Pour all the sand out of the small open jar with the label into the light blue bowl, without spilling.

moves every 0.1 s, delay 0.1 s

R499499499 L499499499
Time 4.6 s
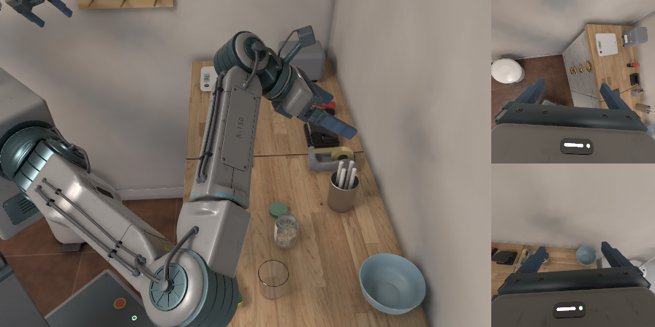C543 R547620409581558508518489402110e486626323 L360649567545583534589462475110e247616536

R499496499e500497500 L499497499e500497500
R499490499e500491500 L499490499e500491500
R499481499e500482500 L499481499e500484501
R499473499e496468498 L498473500e500471498
R498467499e489451495 L498467500e500458492
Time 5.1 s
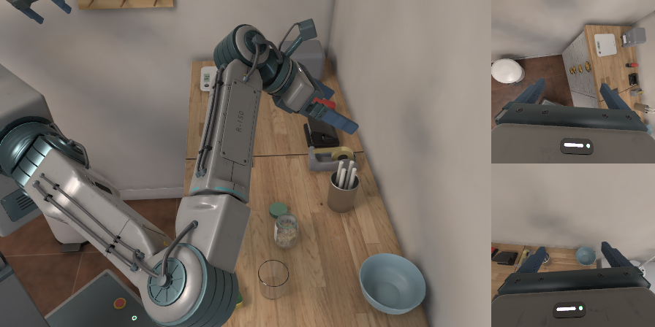C543 R547615409581558508518489402110e485620323 L360644567545583534589462475110e247611536

R498467499e489453496 L499468499e500458492
R498469499e493460498 L499469499e500463495
R499472499e500473500 L499473499e500473500
R500474500e502478501 L500474500e500477502
R500479500e512498505 L500480500e500491509
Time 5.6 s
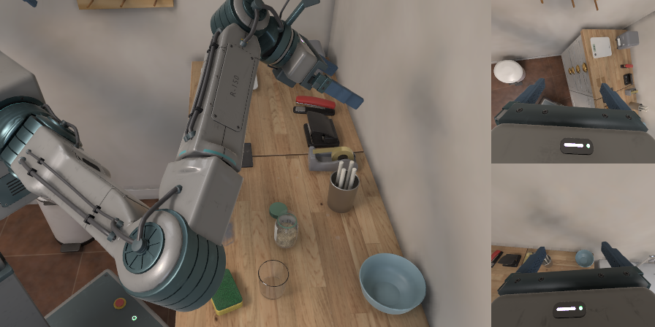C543 R547602408581558508518489402110e483603322 L360631567545583534589462475110e247595534

Re512505505 L499487499e500498508
L499494499e500503506
R499498499 Le500501501
hold
hold
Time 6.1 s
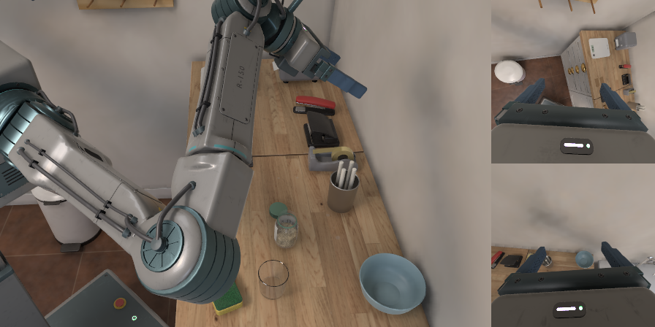C543 R547599409581558508518489402110e486605323 L360628567545583534589462475110e247595536

hold
hold
R499500500
R501505502
R502512505
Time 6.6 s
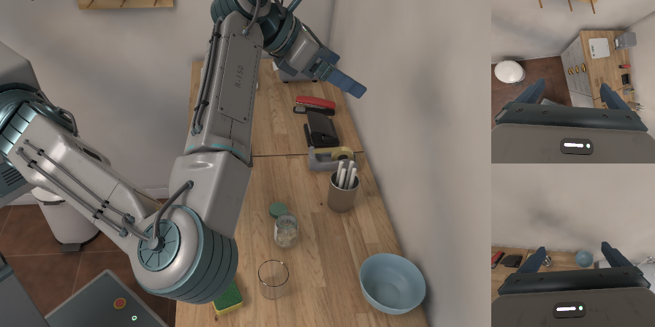C543 R547599409581558508518489402110e486605324 L360628567545583534589462475110e247595536

R504521509499499501500
R506530513
R507540517499499502500
R506549520499499503500e514535514
R505557522499498503500e515541517
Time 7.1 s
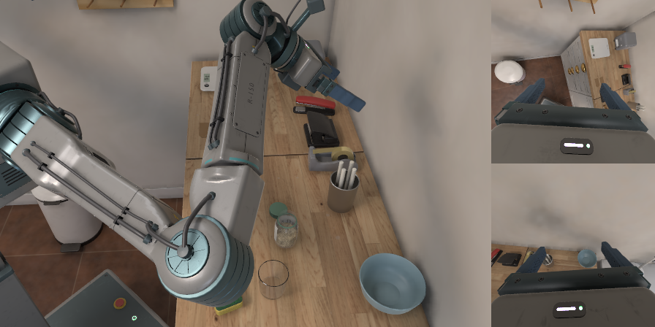C543 R550614415580560508519488403110e492616328 L360628567545583534589462475110e247595536

R501563523500499503500e514553519
R498569523500499503500e511562520
R493574522501500504500
R488578520501501504500
R482579517502502505500
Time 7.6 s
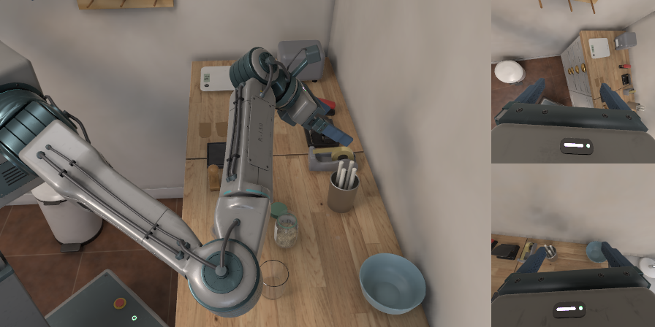C543 R549645426577564509521490403110e496643337 L360628567545583534589462475110e247595536

R476578514503503505500
R472576510503504505500
R468573507503505505500
R465569503503506505500
R463563500503507506500
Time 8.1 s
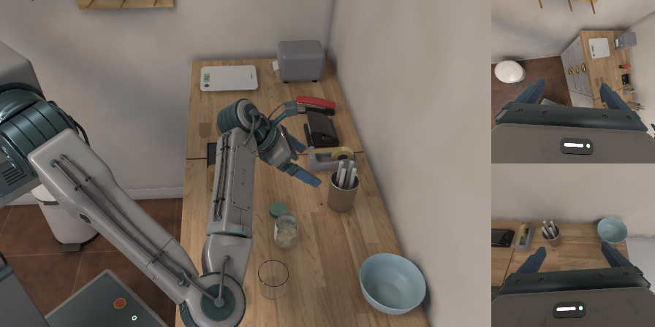C543 R539675430573568508516495401110e489668342 L360628567545583534589462475110e247595536

R463557497502507505500
R464550495502507505500
R465543493502507504500
R468535492502507504500
R473529492501507504500
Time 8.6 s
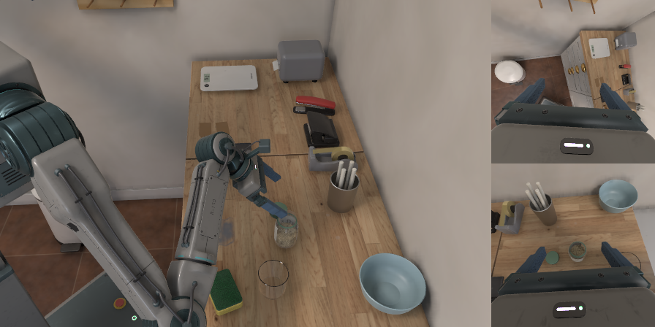C543 R522700429568573503505499400110e466695346 L360628567545583534589462475110e247595536

R478522493501506503500
R484515494
R490509496500502501500
hold
hold
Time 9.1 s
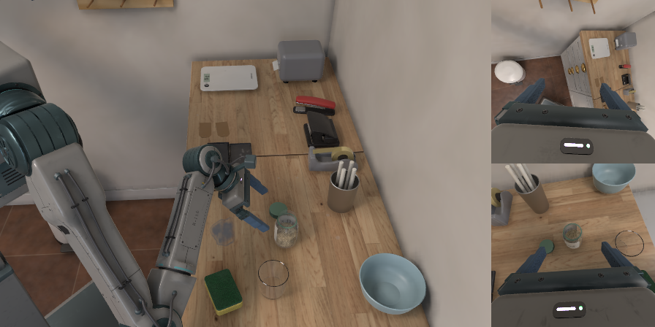C543 R515707427566575499499500400110e458701347 L360628567545583534589462475110e247595536

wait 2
R499499499
R503504499500500500476
R510513499
R521526499
R531538499501501500500
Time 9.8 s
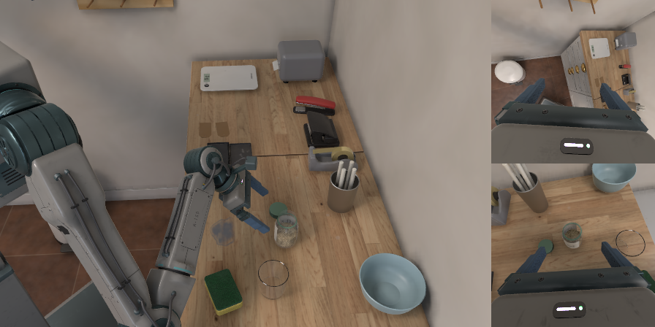C543 R517709427566575499499500400110e457702347 L360628567545583534589462475110e247595536

R536544499
R535544499
R530536498
R523527498
R515516499
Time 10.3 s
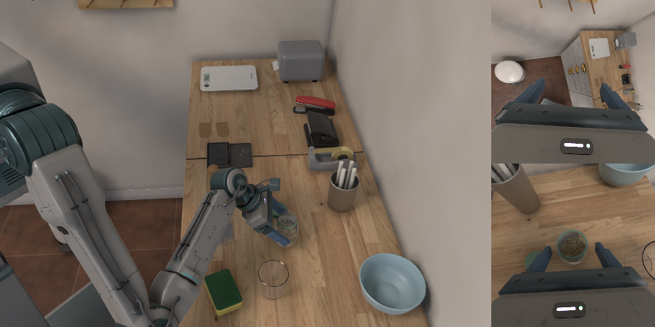C543 R532728427565576499498500400086e455703349 L360628567545583534589462475110e247595536

hold
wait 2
R500499499500500500460
R500499499500500500460
R500499499500500500460
hold
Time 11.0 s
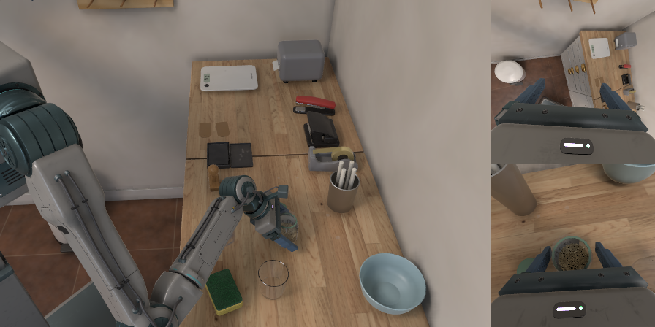C543 R535731427566576499498500400086e455704349 L360628567545583534589462475110e247595536

R499499499
R499499499500500500460
R499499499500500500460
R499499499500500500490
R499499499500500500490
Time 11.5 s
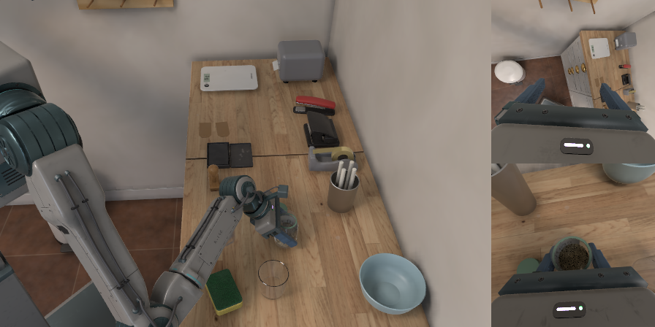C543 R535731427566576499498500400059e455704349 L360628567545583534589462475110e247595536

R499499499500500500490
hold
R500499499
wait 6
R500498498
hold
hold
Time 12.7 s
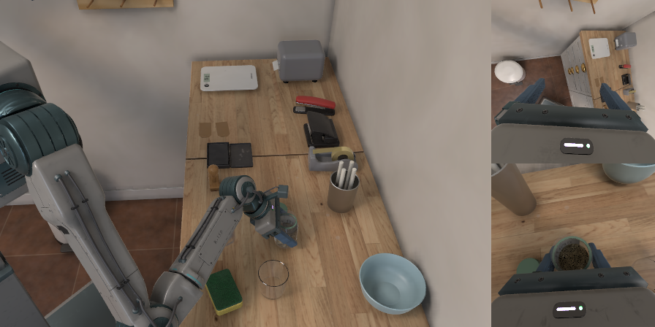C543 R535731426566576499498500400059e455704349 L360628567545583534589462475110e247595536

hold
hold
R498487500500499500500
R496476501
R495469500502501498500
R497470498505505496500
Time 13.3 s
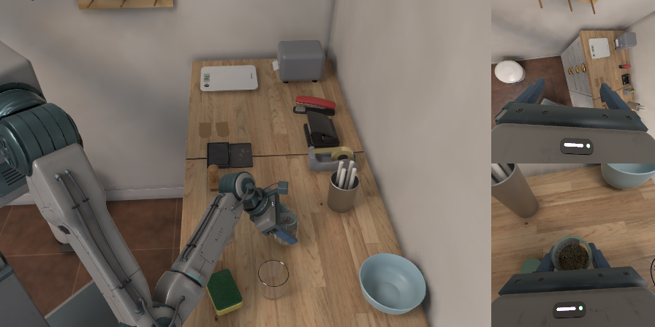C543 R534725427566575499498501400059e458701348 L360628567545583534589462475110e247595536

R506477494510508493500
R517484490513511492500
R531489485516511490500
R542490482518510490500
R553489479520508490500
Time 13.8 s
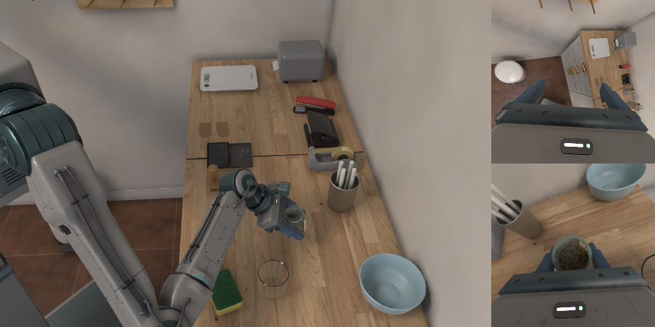C543 R543718422575566503485521403059e465691339 L360628567545583534589462475110e247595536

R559487478520506490500
R563486478520504491500
R563485478521503492500
R563483479521503493500
R561482479522502493500
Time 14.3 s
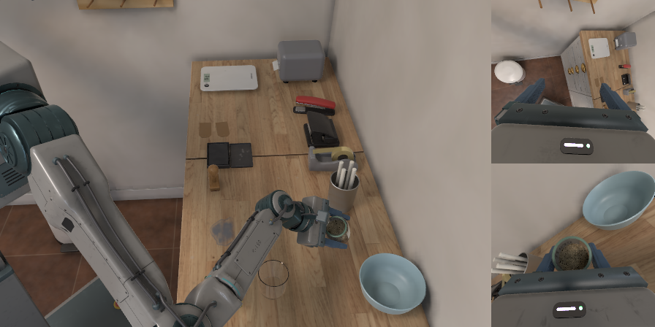C543 R570713413583553516483552416059e477669329 L360628567545583534589462475110e247595536

R556484480522502494500
R549487481522502495500
R539490485520502496500
R528492488517502497500
R516494493511501498500
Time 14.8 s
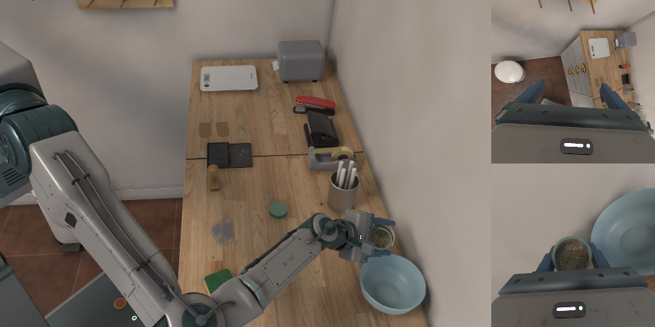C543 R590709407587541528485574435059e480663329 L360628567545583534589462475110e247595536

hold
hold
hold
hold
hold
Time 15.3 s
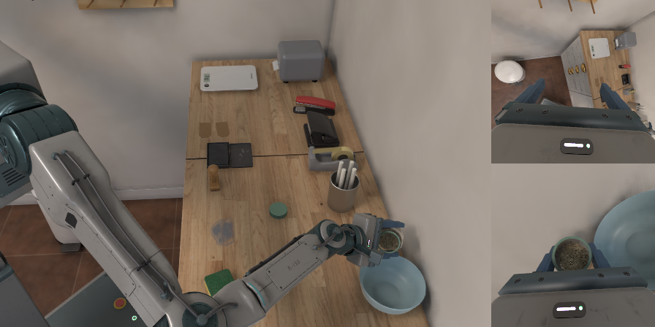C543 R593708406587538530486579440059e481664329 L360628567545583534589462475110e247595536

R498497500
hold
hold
R498497500
hold
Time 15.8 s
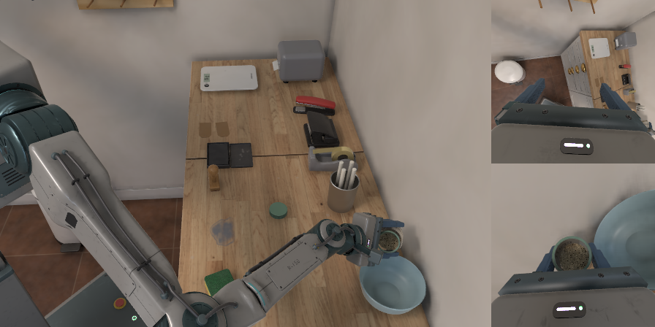C543 R593708406587539530486579440059e481664329 L360628567545583534589462475110e247595536

hold
hold
hold
hold
R499498499501500499500
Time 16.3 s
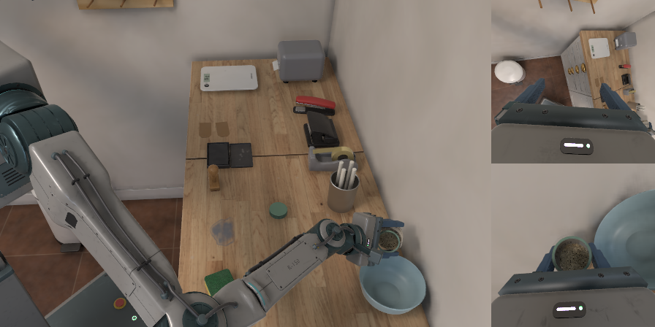C543 R593708406587539530486579440059e481664329 L360628567545583534589462475110e247595536

R503496498505501499500
R506494496510502499500
R507492495515503498500
R506491494519504498500
R502491495521505498500
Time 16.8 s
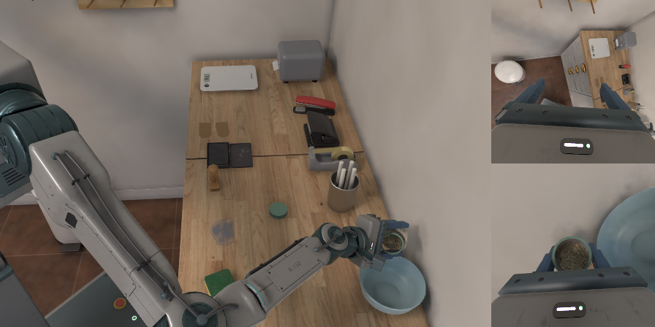C543 R595706405589533532486586451059e481664329 L360628567545583534589462475110e247595536

R499490496522506498500
R498489497522506498500
R498489497523505498500
R498489497523504498500
R498489496523503498500
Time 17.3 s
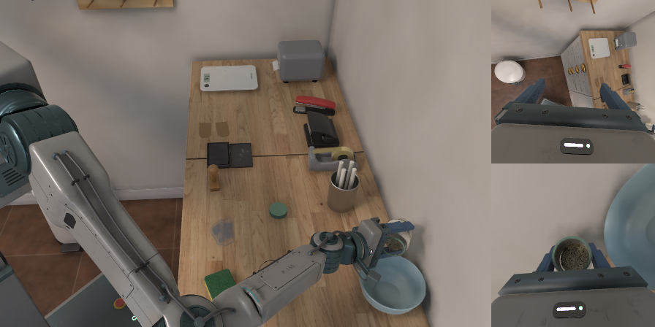C543 R596702403592518534486598486059e479665328 L360628567545583534589462475110e247595536

R498489496522503498500
R498489496521502498500
R498488496520502498500
R498488496519501499500
R499488496517501499500
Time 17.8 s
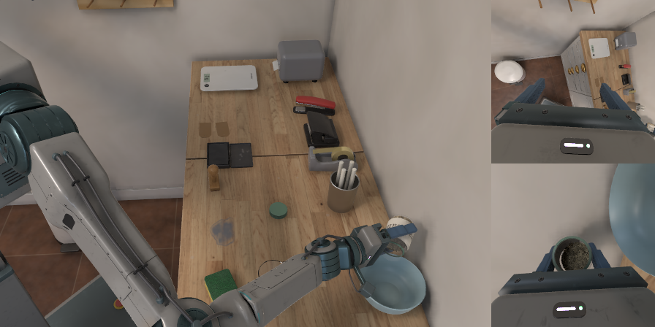C543 R595699402594506534488598515059e478666328 L360628567545583534589462475110e247595536

R499489497516500499500
R499489497516500499500
R499489496516500499500
R499489496515500498500
R499489496514500498500
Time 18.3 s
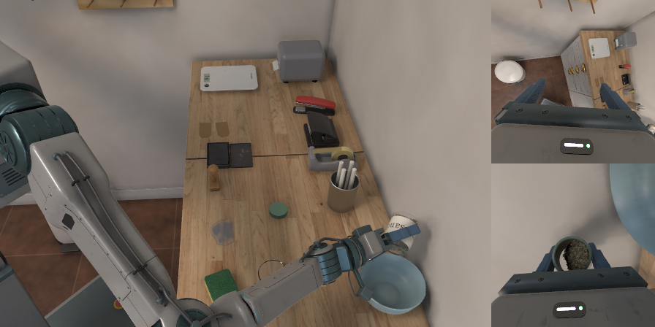C543 R595695400594496534489591540059e478666327 L360628567545583534589462475110e247595536

R499488496514499498500
R499488496514499499500
R499488496515498499500
R499488496515498499500
R499487496515498499500
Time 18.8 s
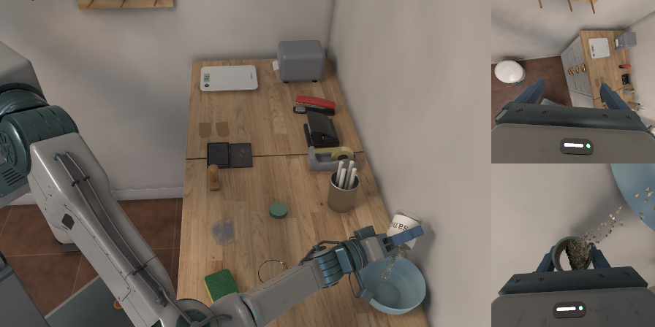C543 R596691398593487534490580559059e477666327 L360628567545583534589462475110e247595536

R499487496514498499500
R500487496514498499500
R500487496514498498500
R499487495514498498500
R499487495514497498500
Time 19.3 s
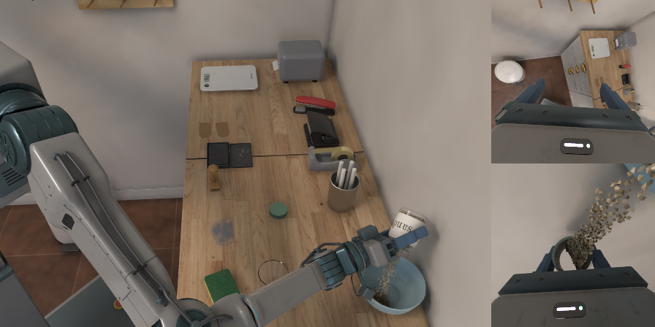C543 R596686397592479533489567573059e478666328 L360628567545583534589462475110e247595536

R499486496514496499500
R499485496514496499500
R499485495514496499500
R499486495515496498500
R499487495516496498500
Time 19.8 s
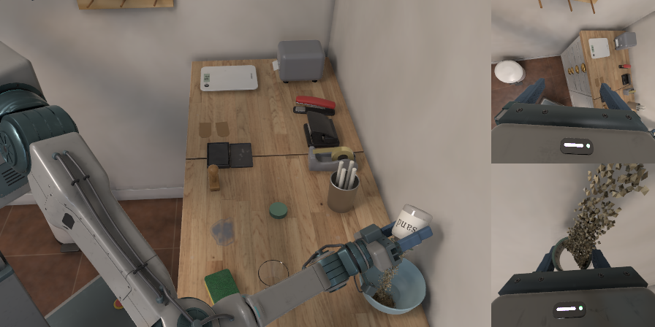C543 R596680395589469533485549586059e478665328 L360628567545583534589462475110e247595536

R499487495517495498500
R498487493517494498500
R497488492518493498500
R495489491518493498500
R494490491518492498500
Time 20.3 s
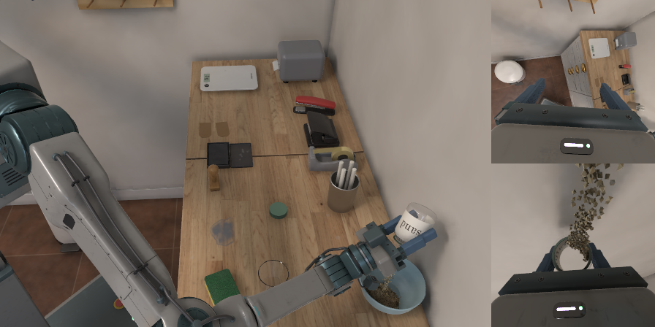C543 R596676392585458531478525594059e478666328 L360628567545583534589462475110e247595536

R493491491518492498500
R493492492517492498500
R494494493515493498500
R495495495512494498500
R496497497
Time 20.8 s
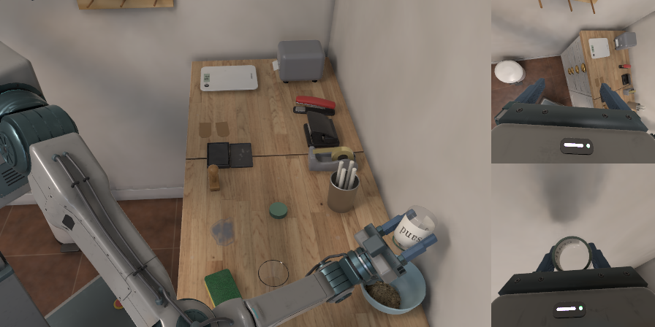C543 R594673389581449529468504595059e478667329 L360628567545583534589462475110e247595536

R497498498504498499500
R498498499
hold
hold
hold
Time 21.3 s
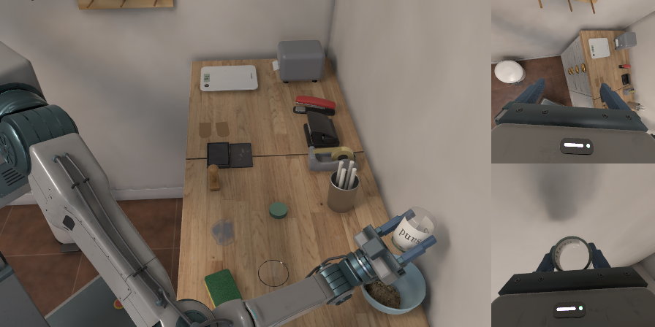C543 R593673389580447529466500594059e477669329 L360628567545583534589462475110e247595536

hold
hold
hold
R498499500495502501500
R497500501490505501500
R496502503485508502500
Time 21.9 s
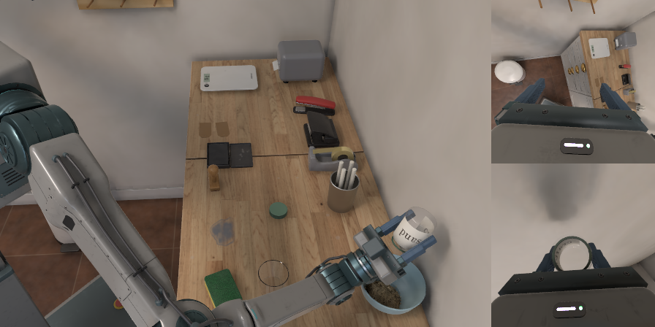C543 R593673389580448529467502594059e477667328 L360628567545583534589462475110e247595536

R494504504482509502500
R493506505480510502500
R492508506479510502500
R492510506479510502500
R492511506479509503500
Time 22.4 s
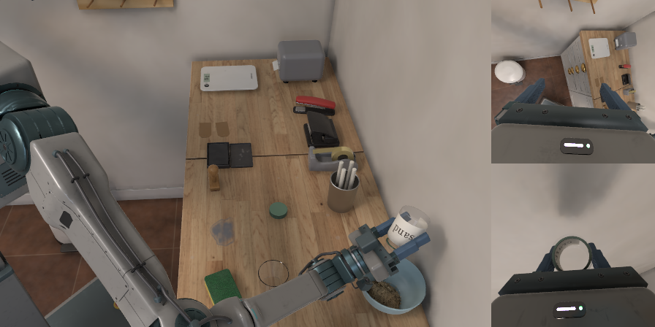C543 R591677391586459531480528594059e478660324 L360628567545583534589462475110e247595536

R491511506479509503500
R491510506478508503500
R490511507478508503500
R490511507478508502500
R489511507478508502500
